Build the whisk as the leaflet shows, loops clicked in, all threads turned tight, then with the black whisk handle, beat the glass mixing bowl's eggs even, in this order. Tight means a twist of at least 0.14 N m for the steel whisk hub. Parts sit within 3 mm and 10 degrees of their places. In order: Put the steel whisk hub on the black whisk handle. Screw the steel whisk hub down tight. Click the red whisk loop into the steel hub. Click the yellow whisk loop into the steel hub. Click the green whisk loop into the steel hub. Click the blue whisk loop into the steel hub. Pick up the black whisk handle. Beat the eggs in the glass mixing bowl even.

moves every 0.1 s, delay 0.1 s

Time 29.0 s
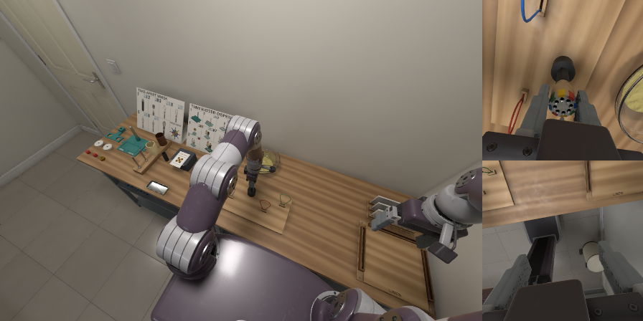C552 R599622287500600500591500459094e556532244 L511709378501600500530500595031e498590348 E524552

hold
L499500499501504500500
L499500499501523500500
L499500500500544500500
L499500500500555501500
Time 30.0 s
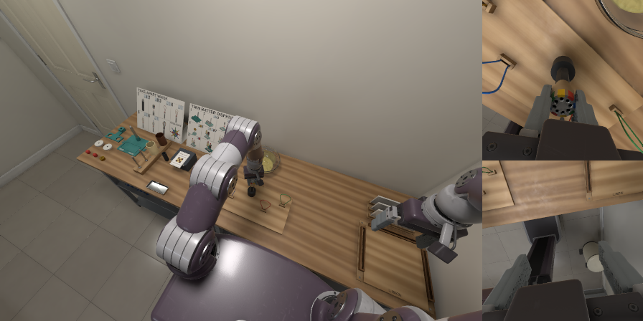C552 R599622287500600500591500459094e556532245 L511709378500600499600500491031e498591348 E524552

L501500500501557499500
L501500500500557500500
L501500500500557500500
L501500499500557499500
L501500499500557499500
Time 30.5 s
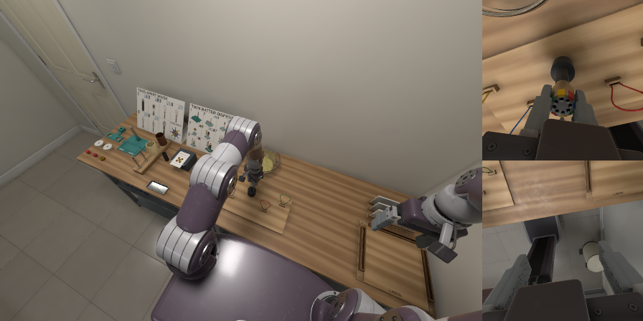C552 R599622287500600500591500459094e556532244 L511709378499600499542500409031e499591348 E524552

L501500499500557499500
L501500499500558499500
L501500499500557499500
L501500498500557499500
Re500501500 L501500498500557499500e502498503
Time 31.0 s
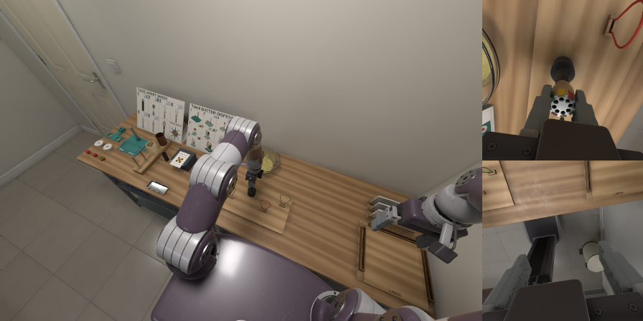C552 R599622287500600500591500459094e556532244 L511710378499600500443499418031e498591347 E524552

L501500498500557500500
L501500498500557500500
L501500498500556499500
L500500498500553499500
L500500498500534499500
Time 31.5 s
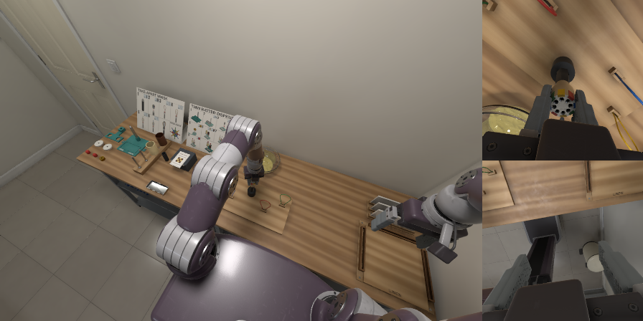C552 R599622287500600500591500459094e556532244 L511710378499600500400499505031e499590348 E524552

L500500498500513499500
hold
hold
L500500498500500500512
hold
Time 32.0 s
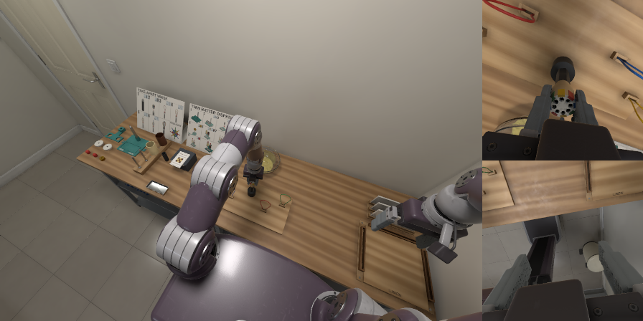C552 R599622287500600500591500459094e556532244 L511710378499600501401499517040e499590348 E524552

hold
hold
L499499500500496499500
L499499500500476499500
L500499499500456500500
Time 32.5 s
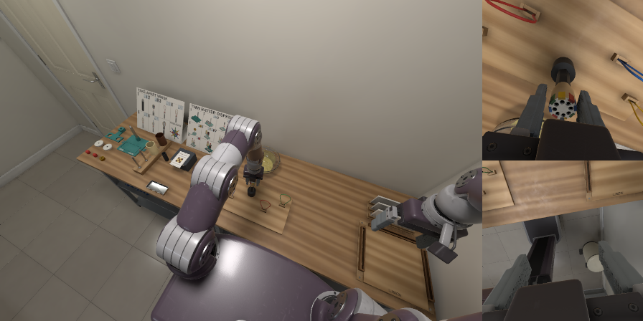C552 R599622287500600500591500459094e555532244 L511710378500600501401500511043e499590348 E524552

L500499499499446500500
L500499499500443500500
L499499499500443500500
L499499499500443500500
L499499499500444500500
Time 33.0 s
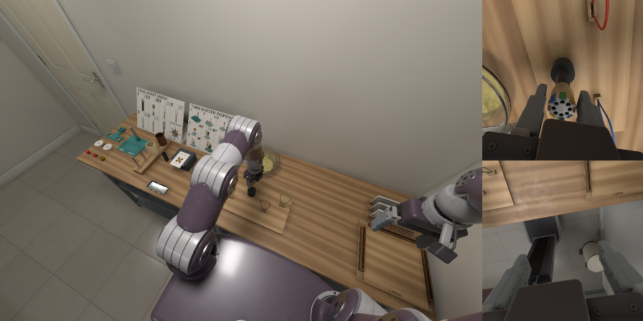C552 R599622287500600500591500459094e555532244 L511710378499600500437500422043e499591348 E524552

L500499499500444500500
L500499499500443499500
L500499499500443499500
L499499499500443500500
L499499499500443500500
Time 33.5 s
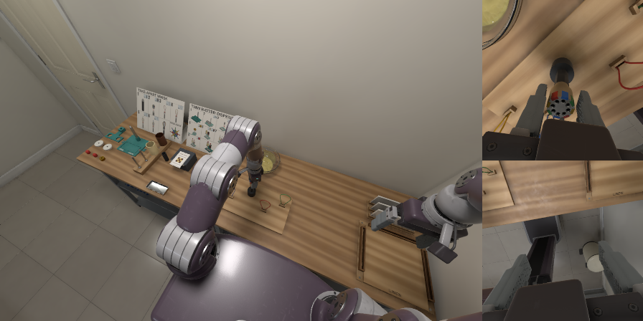C552 R599622287500600500591500459094e555532244 L511710378500600500535500406043e498591348 E524552

L500499499500444500500
L500499500500444499500
L499499499500443499500
L499499499500443500500
L499499499499443500500
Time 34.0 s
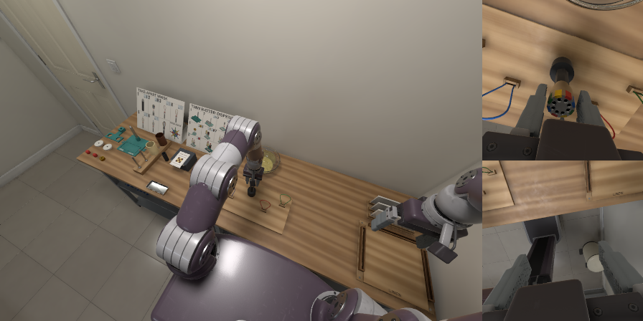C552 R599622287500600500591500459094e555532244 L511710378500600500598500482043e498591348 E524552

L500500499500443499500
L500500499500443499500
L500499499500443500500
L499499500500443500500
L499499499500447500500
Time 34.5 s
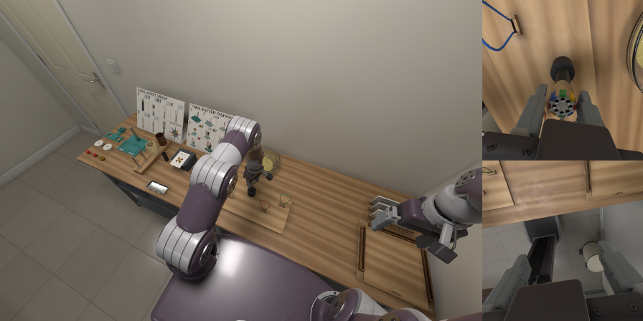C552 R599622287500600500591500459094e555532244 L511710378500600500557500582043e498591348 E524552

L499499499500466500500
hold
hold
L500499499500500499460
L500499499500500499460
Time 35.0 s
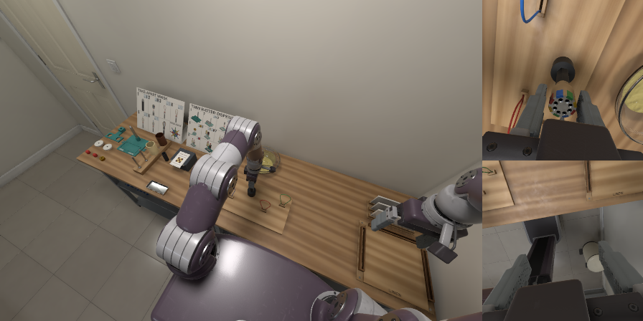C552 R599622287500600500591500459094e555532244 L511710378500600500530500595031e498591348 E524552

L499499499500500500469
hold
L500499499500504500500
L499499499501523500500
L499499499501544500500
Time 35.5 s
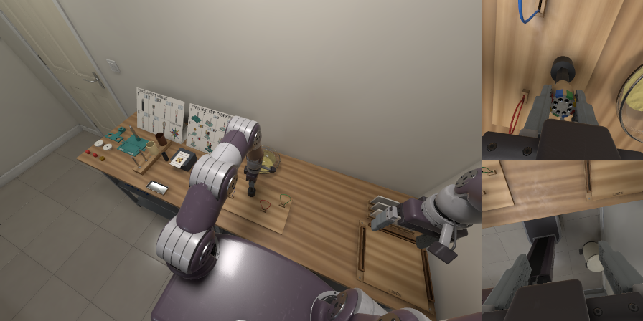C552 R599622287500600500591500459094e555532244 L511710378500600500535500594031e498591348 E524552

L499499499500555500500
L500499500500557500500
L500499500501557500500
L500499500501556500500
L500499500501557500500
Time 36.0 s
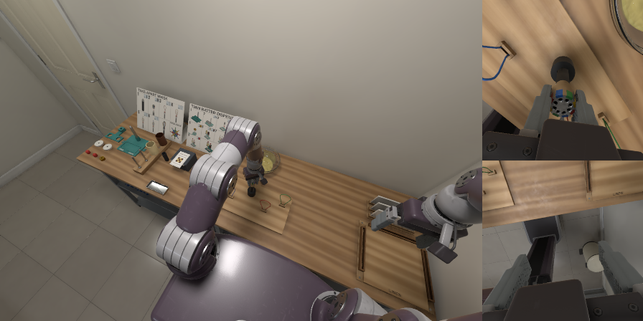C552 R599622287500600500591500459094e556532244 L511710378500600499599500511031e498591348 E524552

L500499500501557500500
L500499500500556499500
Re500501500 L501499500500556499500e501499503
L501499500501557499500
L501499499501557499500
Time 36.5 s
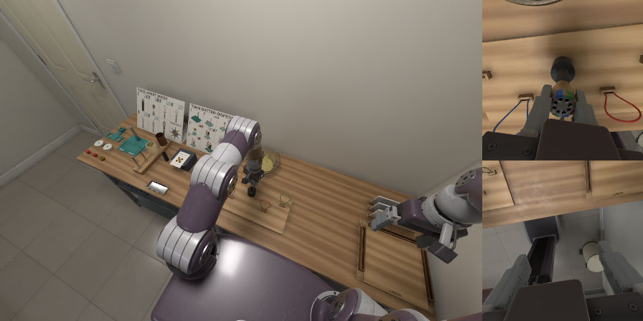C552 R599622287500600500591500459094e556532244 L511710378499600499560500420031e499591348 E524552

L501499499500557499500
L501499499500557500500
L501499499500557500500
L501499498500556499500
L501499498500557499500
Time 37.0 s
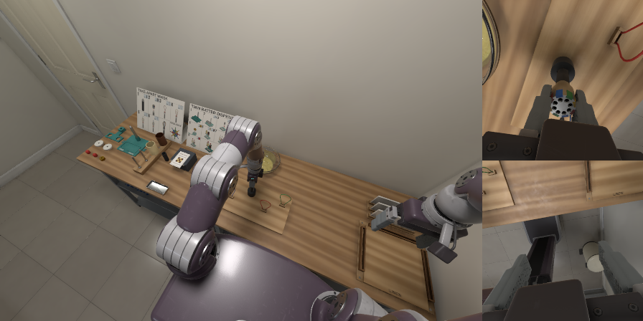C552 R599622287500600500591500459094e556532244 L511710378499600500471499404031e499591348 E524552

L501499498500556499500
L501499498500556500500
L501499498500557500500
L500499498500557499500
L500499498500553499500
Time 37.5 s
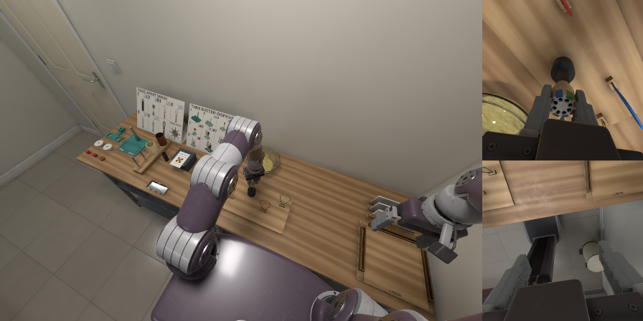C552 R599622287500600500591500459094e555532244 L511710378499600500401499486031e499591348 E524552

L500499498500534500500
L500499498500514500500
hold
hold
L500499498500501500525
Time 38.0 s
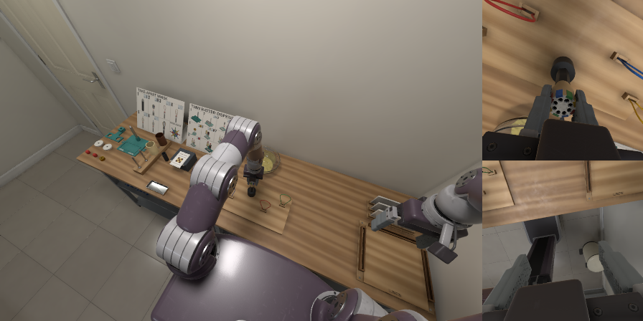C552 R599622287500600500591500459094e555532244 L511710378499600500401499516031e499591347 E524552

hold
hold
hold
hold
hold
L499494499500488499524
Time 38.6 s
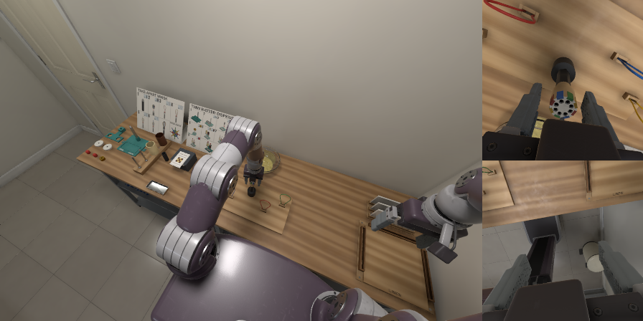C552 R599622287500600500591500459094e555532244 L511710378499600500401499517056e499591348 E524552

L499488499500475499500
L500483498500463499500
L501481496500454500500
L503483493500451500500
L505487489499450500500
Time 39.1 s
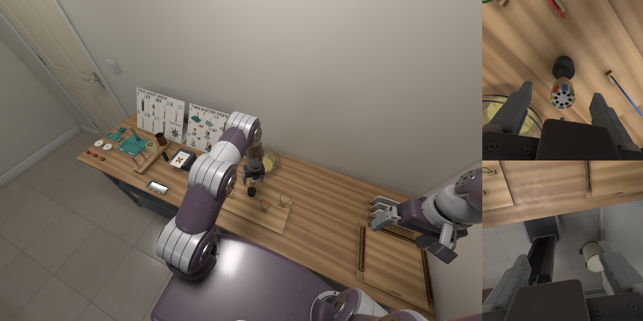C552 R599622287500600500591500459094e555532244 L511704377500600501405500468080e498585346 E524552

L508492485499450499500
L510497481500450500500
L512501477500450500500
L513502476500450500500
L512505475499450499500
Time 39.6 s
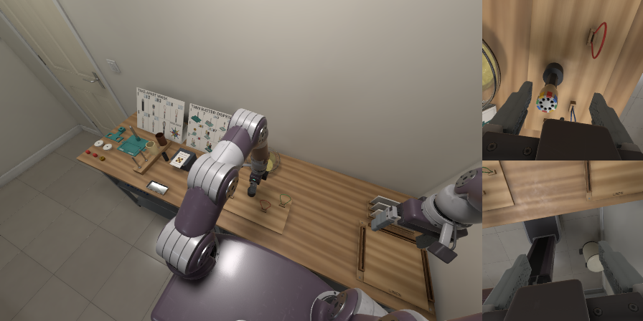C552 R599622287500600500591500459094e556532244 L516701369500600501468501405080e502581342 E524552

L512506476499450499500
L511507477499450499500
L510507479500450500500
L510508481500450500500
L509508482500454499500
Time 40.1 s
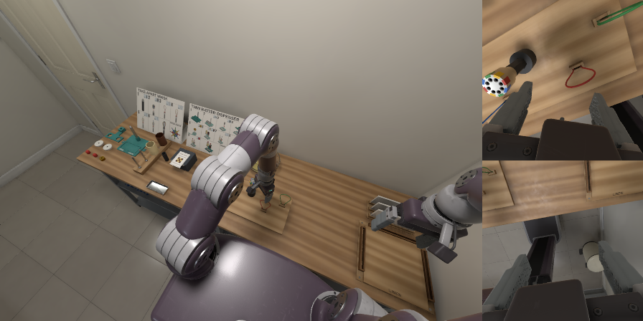C552 R599622287500600500591500459094e555532244 L523704357499600501563501422080e510582336 E524552

L507506485500464499500
L504504490499477499500
L502502495499488500500
hold
hold
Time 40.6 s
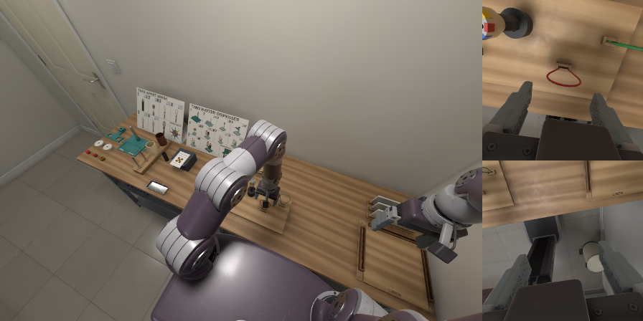C552 R599622287500600500591500459094e555532244 L526707352499600500592501460080e513584334 E524552

hold
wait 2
L498499499
hold
hold
L499499499
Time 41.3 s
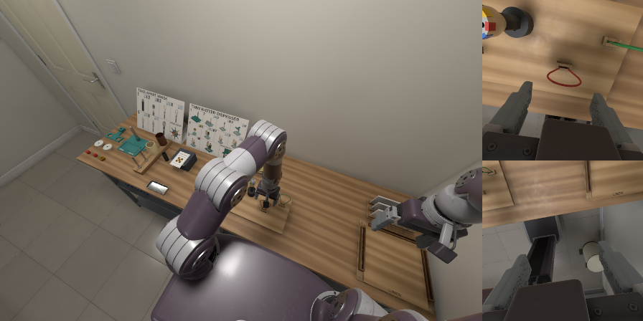C552 R599622287500600500591500459094e555532244 L526707352499600500591501459080e513584334 E524552

hold
L499501499
L500509500499500500500
L501520502497500501500
L501531502496500501500
L501538502497500501500
L500538500
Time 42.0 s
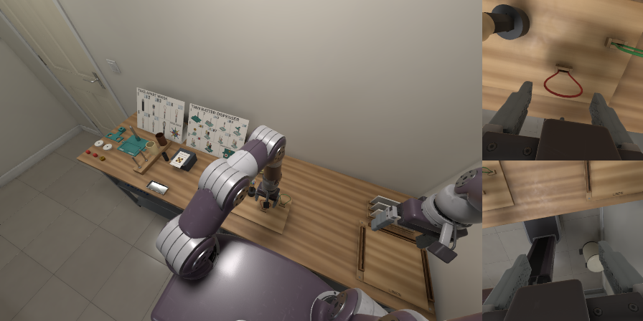C552 R599622287500600500591500459094e555532244 L527717353498600495592500460080e514596338 E524552

L499532498
L498524497
L498517497
L498509498
hold
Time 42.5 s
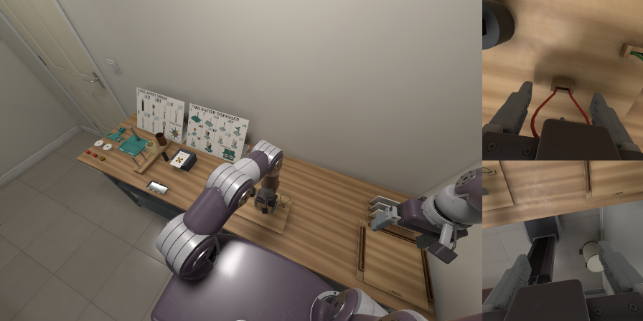C552 R599622287500600500591500459094e555532244 L526731352497600495591500460080e515607338 E524552

hold
L500499500500500500460
L500499500500500500460
L499499499500500500460
L499499499500500500490
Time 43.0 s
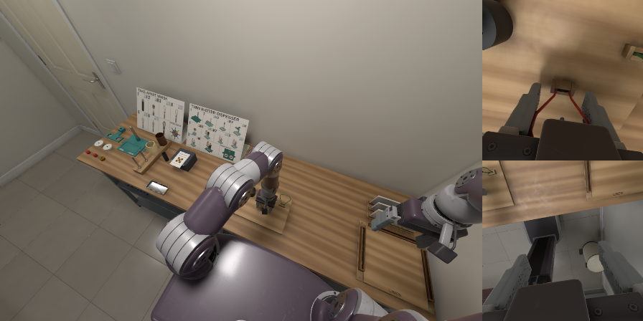C552 R599622287500600500591500459094e555532244 L526732352497600495591500460058e515608338 E524552

L499499499500500500490
L499499500500500500490
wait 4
L500487500
L500474501500501499500
L497459505500502499500
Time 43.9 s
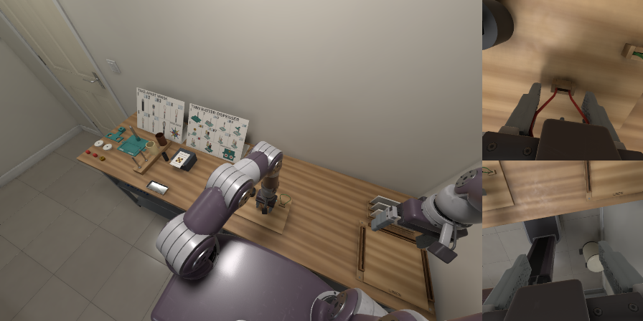C552 R599622287500600500591500459094e555532244 L527728352497600495591500459058e515603338 E524552

L493449509501502500500
L491443512501503500500
L489445514501503500500
L485449523501504499500
L479457532502504499500
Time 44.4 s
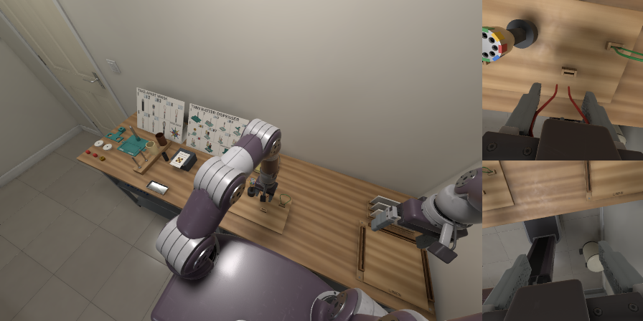C552 R599622287500600500591500459094e555532244 L524705357499600497589500455058e509583337 E524552

L475472539502504500500
L474486540502503500500
L479495532501502500500
L485499521501501500500
L493500510
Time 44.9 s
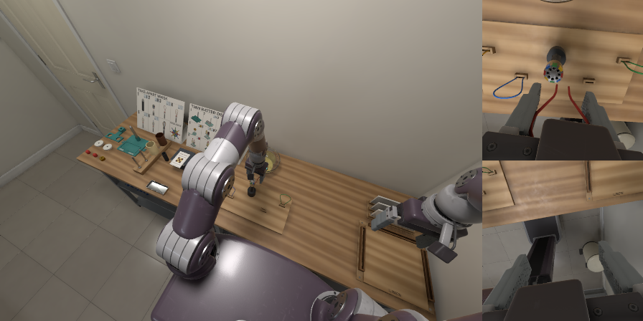C552 R599622287500600500591500459094e556532244 L512692376501600499586499450058e496576342 E524552

hold
hold
hold
hold
hold
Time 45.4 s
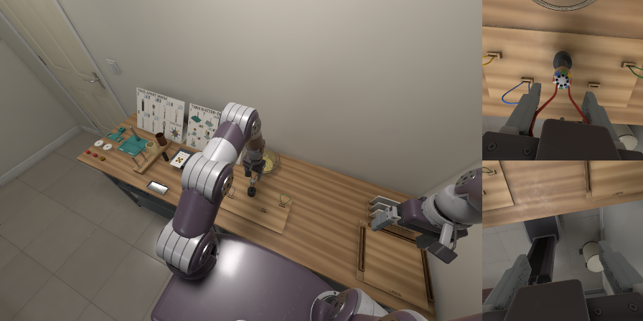C552 R599622287500600500591500459094e555532244 L511692378500600500586500449058e496576343 E524552

L499505499501499500500
L498510499502498500500
L499512499502497500500
L499511500
L499510499
